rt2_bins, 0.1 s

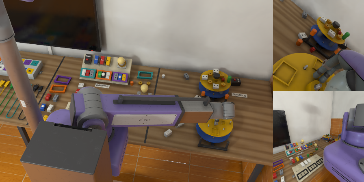R 400 -518 101, 0 1 -100, 100 -6 0, 36, tips 15 22 122, 24 73 123, 6 73 123, -8 30 75, -18 31 65. Base. Camera -623 -305 1312, 68 13 -72, 19 -98 0

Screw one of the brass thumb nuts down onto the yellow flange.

0 128 128 128 128 128 128 156 128 128 128 128 128 128 128 128 128 128 128 128 128 128 130 128 128 128
